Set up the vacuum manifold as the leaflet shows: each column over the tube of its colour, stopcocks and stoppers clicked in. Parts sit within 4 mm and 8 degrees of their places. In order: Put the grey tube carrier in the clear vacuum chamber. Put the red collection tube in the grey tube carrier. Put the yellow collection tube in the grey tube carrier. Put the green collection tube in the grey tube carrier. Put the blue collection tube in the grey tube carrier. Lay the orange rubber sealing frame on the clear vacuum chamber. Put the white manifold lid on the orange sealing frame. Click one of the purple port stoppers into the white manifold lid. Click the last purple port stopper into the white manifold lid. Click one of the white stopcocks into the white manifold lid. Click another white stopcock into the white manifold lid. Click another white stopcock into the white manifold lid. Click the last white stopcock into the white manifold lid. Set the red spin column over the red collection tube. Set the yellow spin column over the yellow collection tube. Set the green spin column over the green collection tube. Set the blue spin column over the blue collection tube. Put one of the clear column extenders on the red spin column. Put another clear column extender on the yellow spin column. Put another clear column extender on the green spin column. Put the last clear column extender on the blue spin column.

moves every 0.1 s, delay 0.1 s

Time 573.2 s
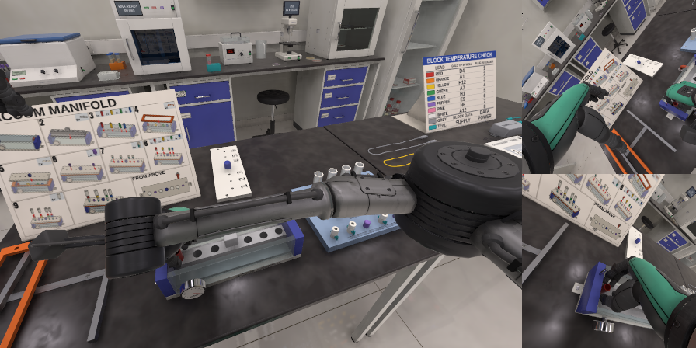C538 R456593307495600499486500599022t514528624i524565625m506565625r490541560l479541554e547542291 L416527306500600500491500400096t515512623i521394624m504394625r487393622l472396602e368533235 E505527

R518470509500496499500r500500502l500499502
R533474517500493499500r500500502
R544480524500491499500r500500502l500500502e551491497
R549486527500489499500r500500502l500500502e556494492
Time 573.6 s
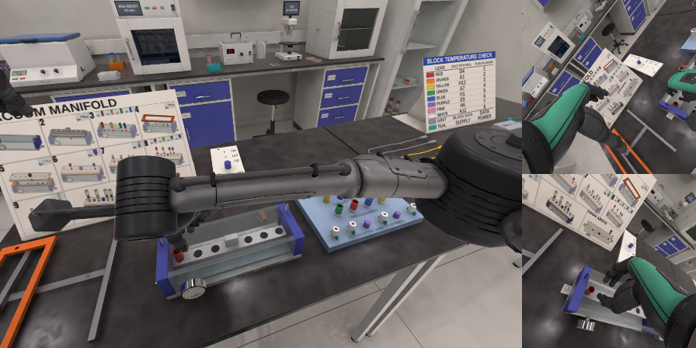C538 R462583311495600499481500598023t515528624i523566626m506566625r490540563l478540557e555538292 L416527306500600500491500400096t515512623i521394624m504394625r487393622l472396602e369533235 E505527

R551491528500488499500e557498487
R551493527500488499500r500501501l501499501
R551496527500487499500
R551498528500487499500
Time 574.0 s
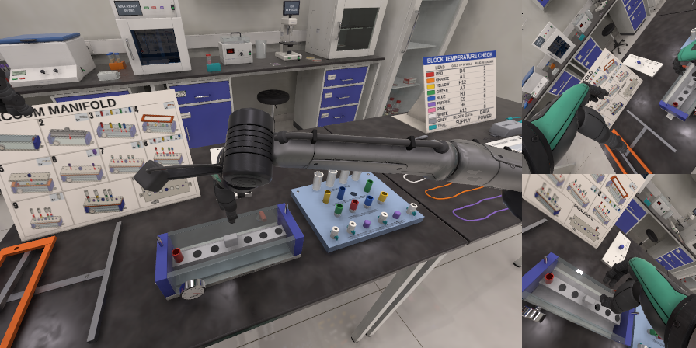C538 R482578322497600500465499594023t515528624i523566626m506566625r490540565l479540559e577536287 L416527306500600500491500400096t515512623i521394624m504394625r487393622l472396602e368533235 E505527

R552500528500487499500
R551502528500487499500
R551503527500487499500e529503479
R551505527500487499500e524503481
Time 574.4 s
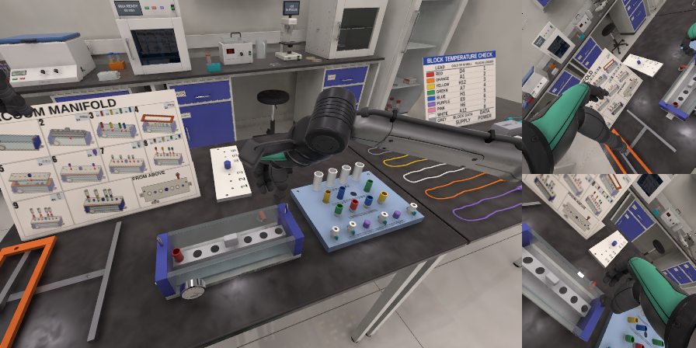C538 R503578333498600500448499586023t515528624i523566626m506566625r491540566l479539559e594539278 L416527306500600500491500400096t515512623i521394624m504394625r487393622l472396602e368533235 E505527

R551506528500487499500e520505483
R550510527500488499500e514508487
R549514526500489500500e510509490
R545519524500490499500e506510493
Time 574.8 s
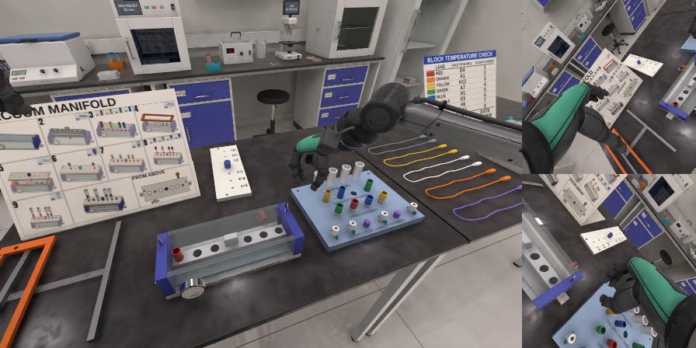C538 R524580345499600500434500575023t515528624i523566626m506566625r491540566l479539559e602541271 L416527306500600500491500400096t515512623i521394624m504394625r487393622l472396602e368533235 E505527

R533523518500492499500e503510496
R519522510500494499500
R508515504 L499500500
R502504501501499500500
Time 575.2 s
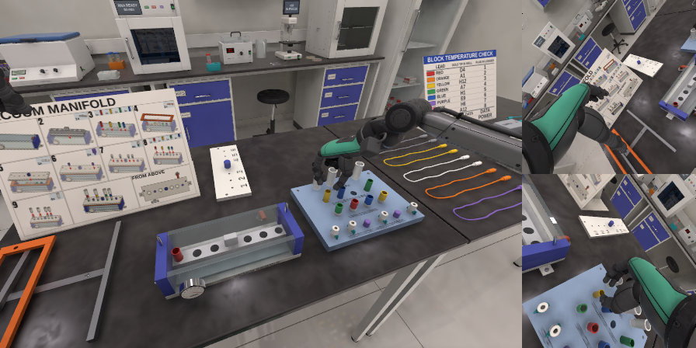C538 R538589352500600499426500567023t515528624i523566626m506566625r491540566l479539559e604544269 L415526306500600500491500400096t515512623i521394624m504394625r487393622l472396602e368533235 E505527

R500500500
hold
hold
R500503500
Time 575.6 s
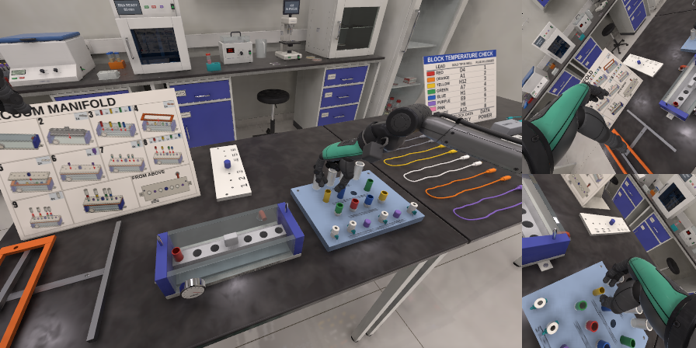C538 R539590353500600500425500567023t515528624i523566626m506566625r491540566l479539559e604545269 L415526306500600500491500400096t515512623i521394624m504394625r487393622l472396602e368533235 E505527

R500506500
R501509500
R501510500
R500511500
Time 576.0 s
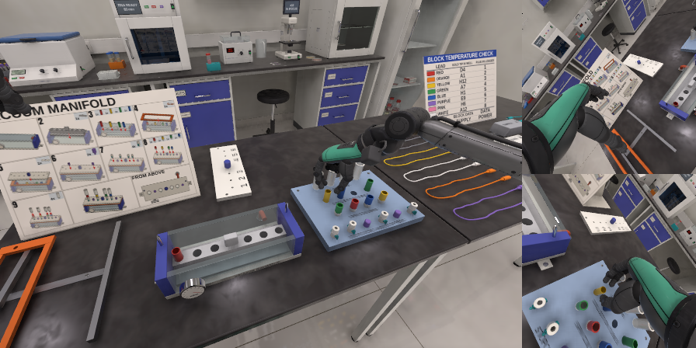C538 R539592353500600500425500567023t515528624i523566626m506566625r491540566l479539559e604546268 L415526306500600500491500400096t515512623i521394624m504394625r487393622l472396602e368533235 E505527

R500510500
R500506500
hold
hold
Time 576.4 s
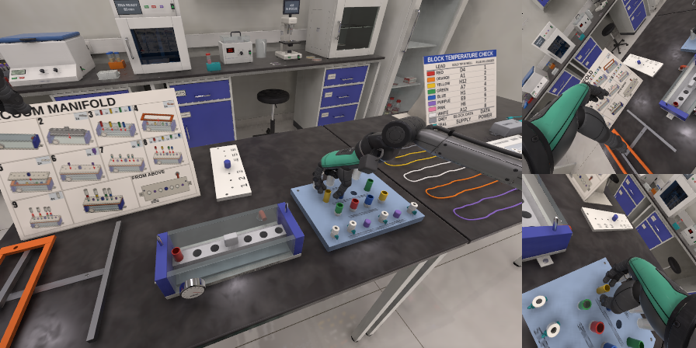C538 R539596353500600500425500567023t515528624i523566626m506566625r491540566l479539559e604548268 L415526306500600500491500400096t515512623i521394624m504394625r487393622l472396602e368533235 E505527

Rt500503500i500496500m500498500
Rt500504500i500495500m500496500
Rt500504500i500494500
Rt500504500i500494500m500496500
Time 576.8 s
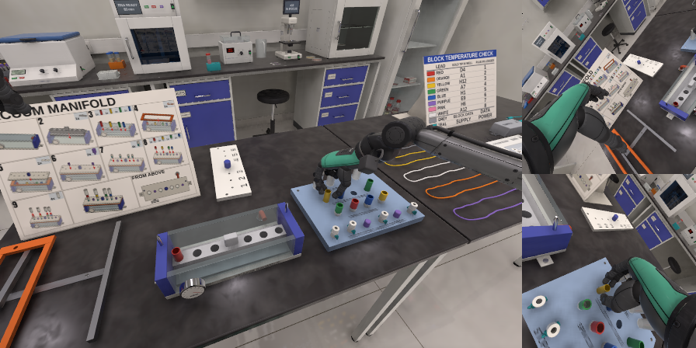C538 R539596353500600500425500567017t515531624i523562626m506563625r491540566l479539559e604548268 L415526306500600500491500400096t515512623i521394624m504394625r487393622l472396602e368533235 E505527

Rt500504500i500494499m500496500
Rt500504500i500494499m501496500
Rt501499500i500499499m501496500
Rm500496501
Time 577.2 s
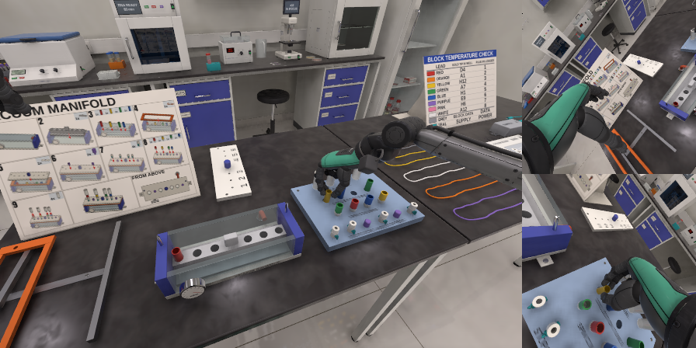C538 R539596353500600500425500567010t514533625i524557626m506558625r491540566l479539559e604548268 L415526306500600500491500400096t515512623i521394624m504394625r487393622l472396602e368533235 E505527

Rm500495500
Rm500495500
Rt500505499m500499499
Rt500509498i499498500m499499499r500500498l500500498
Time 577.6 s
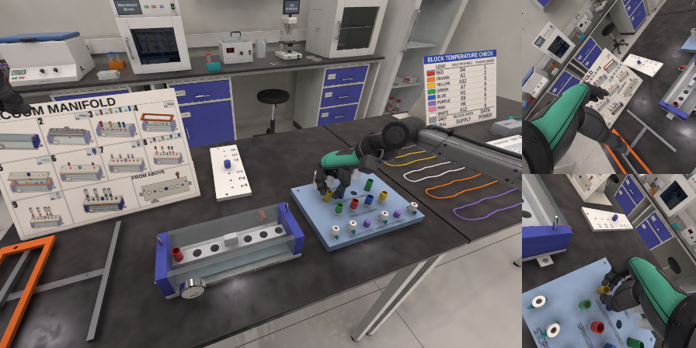C538 R539596353500600500425500567011t515530625i524558625m507554626r491540566l479539559e604548268 L415526306500600500491500400096t515512623i521394624m504394625r487393622l472396602e368533235 E505527

R500499499r500500497
R500492499i499497499m500497498l500500497
R499484500t500504499r500500497
R498476499l500500498
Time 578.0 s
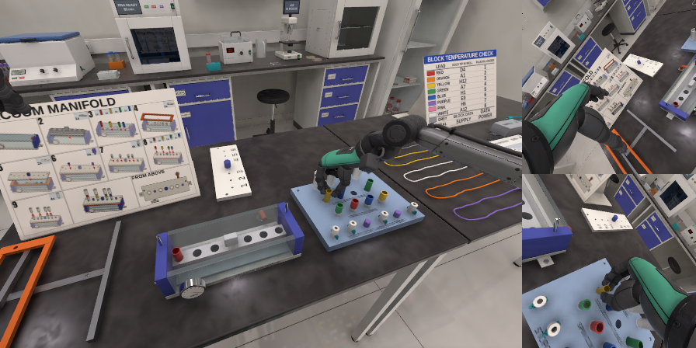C538 R539594353500600500425500567009t515533624i523558625m506555625r491540563l479539556e604547268 L415526306500600500491500400096t515512623i521394624m504394625r487393622l472396602e368533235 E505527

R494471497m500497499r499501498l500501498
R484465490t500505499
R472461484e497482504
R462465478
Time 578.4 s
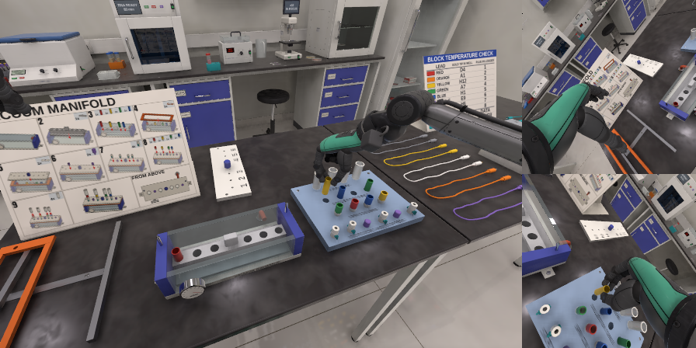C538 R534582350500600500425500567009t515532624i523558625m507555625r490541560l478540554e604544269 L415526306500600500491500400096t515512623i521394624m504394625r487393622l472396602e368533235 E505527

R457471475499500501500
R454479472t500507498i500497499r500501498l500500499
R452483472t500508498
R451487471r500501498l500501499e485489513
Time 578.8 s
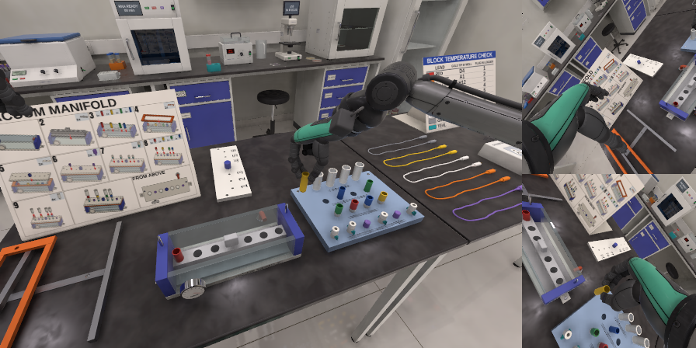C538 R517571340499600500425500567009t515533624i524558625m507555625r490541559l478541554e601538272 L415527306500600500491500400096t515512623i521394624m504394625r487393622l472396602e368533235 E505527

R450491471500500501500i499496499l501501499e482489514
R450495470t501506499i499497499
R450499470t501505499
R450505470r500500501l500499501
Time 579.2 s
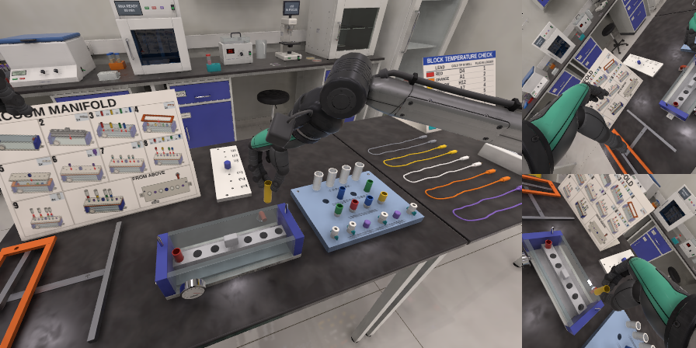C538 R499568329499600499425499566009t515533624i524558625m507555625r490542558l479541553e594535278 L415527306500600500491500400096t515512623i521394624m504394625r487393622l472396602e368533235 E505527

R451511471500500501500
R455520473e471502515
R461528477
R474532484
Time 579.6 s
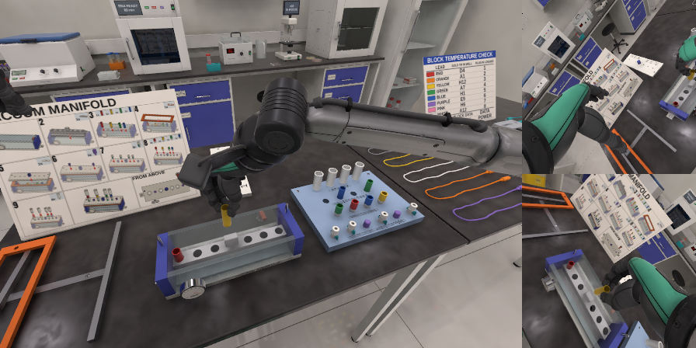C538 R478574316498600499425499567009t515533625i524558625m507555625r490542559l478540554e582534285 L415527306500600500491500400096t515512623i521394624m504394625r487393622l472396602e368533235 E505527

R487530491
R496518497
hold
hold
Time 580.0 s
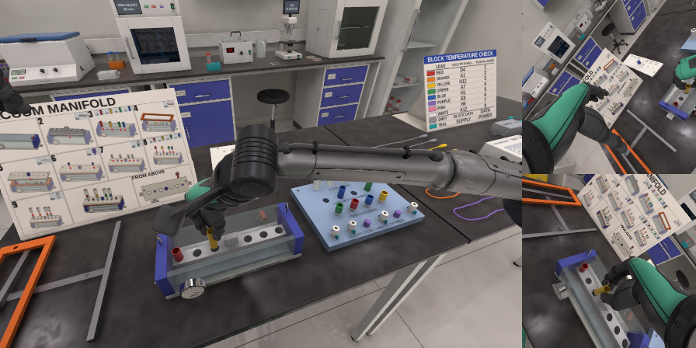C538 R472583313498600499425499566009t515533625i524558625m507555625r490542559l478540554e576538287 L415526306500600500491500400096t515512623i521394624m504394625r487393622l472396602e368533235 E505527

hold
R500500500
hold
hold
R500500500
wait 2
R500500500
R499501501499501498500
R498503501498501496500
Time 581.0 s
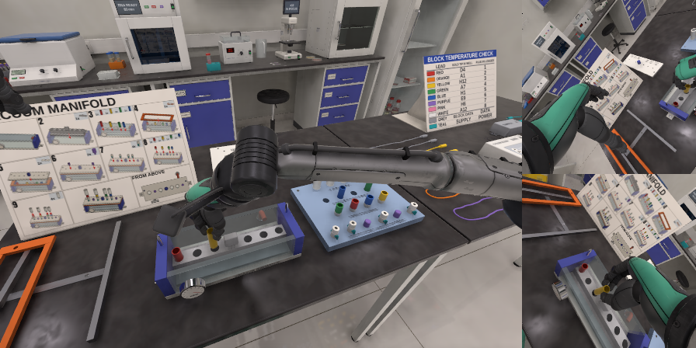C538 R472584313498600499425499567009t515533625i524558625m507555625r490542559l478540554e576539287 L415526306500600500491500400096t515512623i521394624m504394625r487393622l472396602e368533235 E505527

R498504501
R499506501
R501510500
R501513500
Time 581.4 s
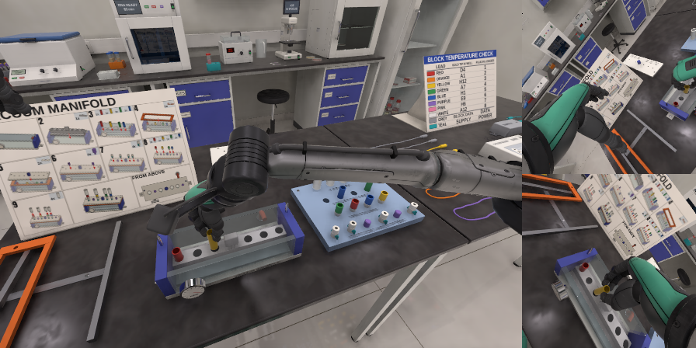C538 R472586314501600497426503567009t515533625i524558625m507555625r490542559l478540554e574539288 L415527306500600500491500400096t515512623i521394624m504394625r487393622l472396602e368533235 E505527

R501515500
R500514500t500505498m500498499e499503500
R500509500
hold
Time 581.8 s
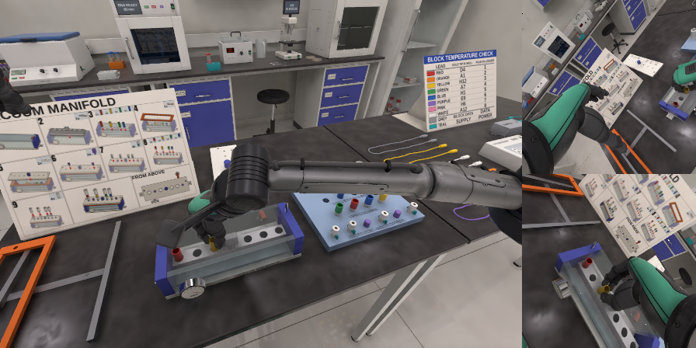C538 R472592313501600497426503567009t515533624i524558625m507555625r490542559l478540554e574541288 L415526306500600500491500400096t515512623i521394624m504394625r487393622l472396602e368533235 E505527

hold
R500500499
R500500499500499499500t500504499i500498499m500498499
Rt500501500i500499500m500499500
R500501500500500500500t500499500i500501500m500501500
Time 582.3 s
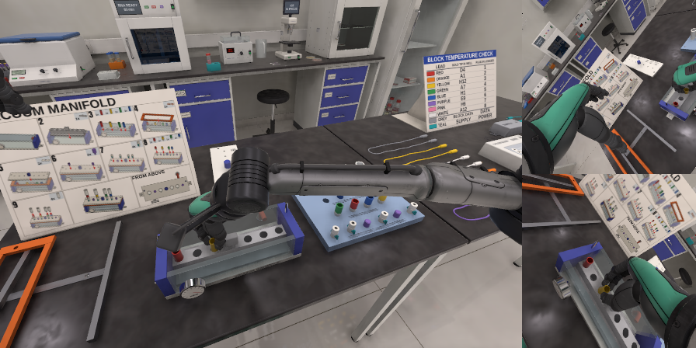C538 R472592313502600497426503567009t515532624i524558625m507555625r490542559l478540554e574541288 L415527306500600500491500400096t515512623i521394624m504394625r487393622l472396602e368533235 E505527

Rt500499500i500501500m500502500
Rt500498500i500502500m500502500
Rt500498500i500503500m500503500
Rt500495500i500506500m500507500r500500501l500500501
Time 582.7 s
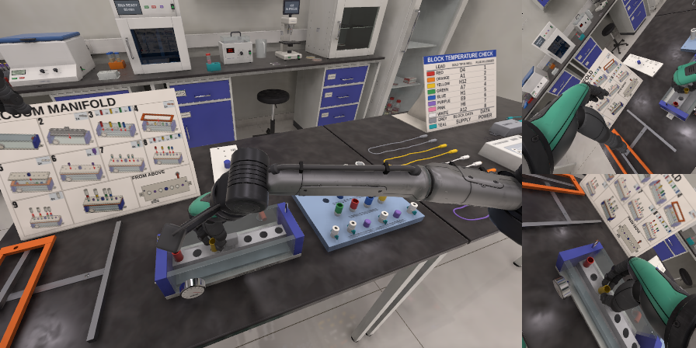C538 R472592313502600497426503567013t515531624i524559625m507557626r490542559l478540554e574541288 L415527306500600500491500400096t515512623i521394624m504394625r487393622l472396602e368533235 E505527

Rt500497500m500508500r500500502l500500502
R500498500t501499500l500500503
R500488502m500507501r500500502l500500502
R502476503i500501500m499507501r500500502l500500502
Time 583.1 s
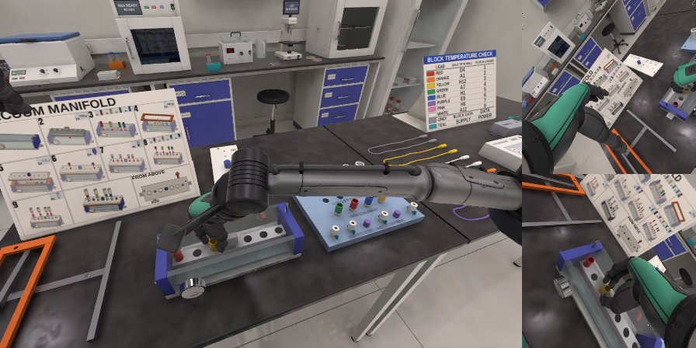C538 R472592313501600497426503567021t515527624i524565625m507562625r490542561l478540556e574541288 L415526306500600500491500400096t515512623i521394624m504394625r487393622l472396602e368533235 E505527

R513471509500501500500r500500502
R528473514m499500500r500500502
R541479520500502500500m500498500r500500502l501500501
R547485523500502500500e534494484
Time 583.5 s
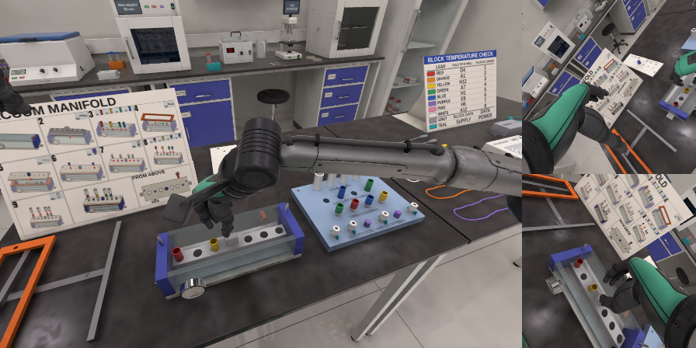C538 R477583317502600497426503567025t515528624i524566625m506568626r490542563l478540558e579537286 L415527306500600500491500400096t515512623i521394624m504394625r487393622l472396602e369533235 E505527

R550491525500502500500r500499501
R550493526500502500500r500499501l500499501
R551495525500503500500
R551497525500503500500r500499501
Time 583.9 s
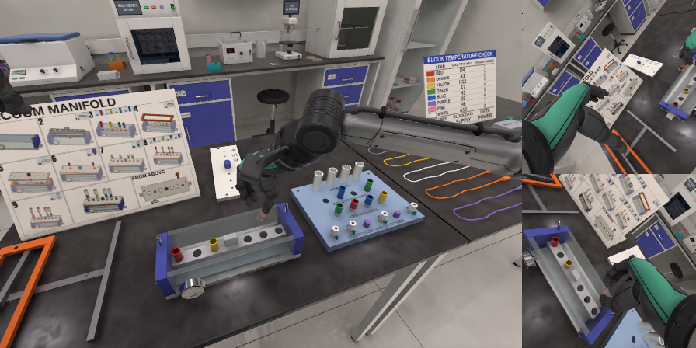C538 R496578327501600498428502570024t515528624i524566625m506566626r490541565l479540559e592536279 L415527306500600500491500400096t515512623i521394624m504394625r487393622l472396602e368533235 E505527

R551498525500503500500e523501481
R551500525500503500500e520500482
R551501525501503500500e518501483
R551502525
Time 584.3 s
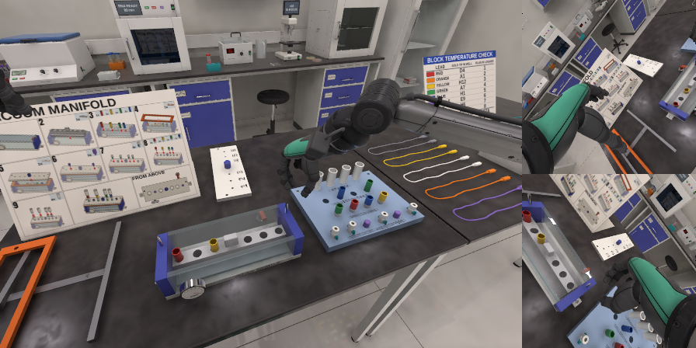C538 R517577337501600498431502573024t515528624i524566625m506566626r490540566l478539559e602538271 L415527306500600500491500400096t515512623i521394624m504394625r487393622l472396602e368533235 E505527

R551503525500502500500
R551504525500503500500
R551505524500503500500
R550506524501503500500
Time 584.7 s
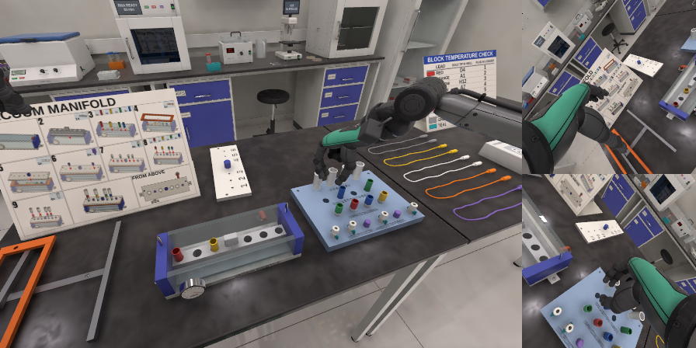C538 R538578347500600499434501575024t515528624i524566625m506566626r490540566l478539559e607539266 L415527306500600500491500400096t515512623i521394624m504394625r487393622l472396602e368533235 E505527

R550509524501503500500e503502496
R549512524e501502499
R545517522500502500500
R539522519
